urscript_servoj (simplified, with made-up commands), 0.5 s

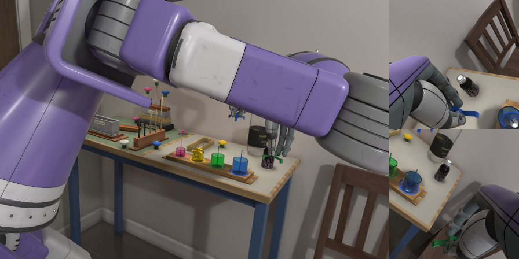R joints 97 51 -76 126 -127 67 -137, 468 -79 173, 0 0 -100, 83 56 0, 7, tips 15 36 124, 21 57 125, 4 58 125, -13 51 122. L joints 92 54 -61 116 51 -77 48, 542 185 204, 0 0 -100, -99 14 1, 7, tips 15 -35 125, 21 -57 125, 4 -57 126, -13 -51 122. Torso joints 392. Base. Camera -51 -615 418, 46 84 -27, 88 -46 7
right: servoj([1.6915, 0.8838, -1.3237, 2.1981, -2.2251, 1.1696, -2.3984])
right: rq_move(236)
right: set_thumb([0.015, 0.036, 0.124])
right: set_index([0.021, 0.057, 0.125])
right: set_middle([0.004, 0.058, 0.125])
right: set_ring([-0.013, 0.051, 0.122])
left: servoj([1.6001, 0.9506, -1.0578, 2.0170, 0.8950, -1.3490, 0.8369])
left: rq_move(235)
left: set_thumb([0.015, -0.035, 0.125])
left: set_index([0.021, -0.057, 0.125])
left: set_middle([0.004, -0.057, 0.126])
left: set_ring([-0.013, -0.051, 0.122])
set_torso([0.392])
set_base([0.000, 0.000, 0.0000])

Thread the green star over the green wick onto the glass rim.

right: servoj([1.6923, 0.8831, -1.3235, 2.1972, -2.2236, 1.1698, -2.3992])
right: rq_move(255)
right: set_thumb([0.015, 0.041, 0.123])
right: set_index([0.021, 0.053, 0.125])
right: set_middle([0.005, 0.055, 0.124])
left: servoj([1.5777, 0.9730, -1.0782, 1.9337, 1.1003, -1.1259, 0.3939])
left: rq_move(255)
left: set_thumb([0.015, -0.040, 0.124])
left: set_index([0.021, -0.055, 0.125])
left: set_middle([0.005, -0.053, 0.124])
left: set_ring([-0.013, -0.052, 0.122])
set_base([0.000, 0.000, -0.0001])
